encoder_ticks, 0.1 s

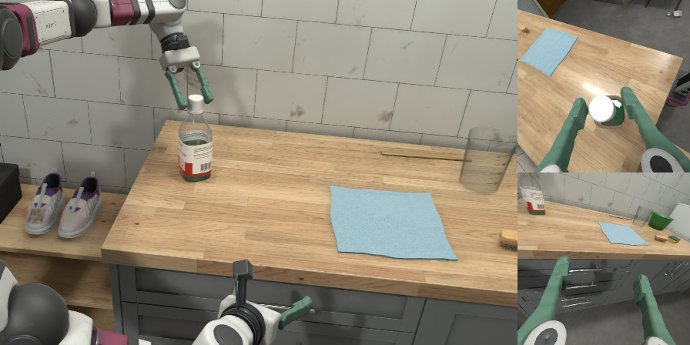R joints 42 -5 23 -91 52 -112, 562 83 107, 32 89 -31, 94 -34 0, 100. L joints 5 82 49 123 -87 -89, 340 594 213, 45 -50 -74, -75 -67 0, 54. Torso joints 929. Camera 548 -604 757, -3 85 -52, 99 8 7
2521,1991,2308,1007,2639,779,100,2101,2980,2606,3449,1062,1030,54,929

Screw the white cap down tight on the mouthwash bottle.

2519,1991,2311,1005,2639,781,100,2085,2995,2602,3471,1064,1029,80,929
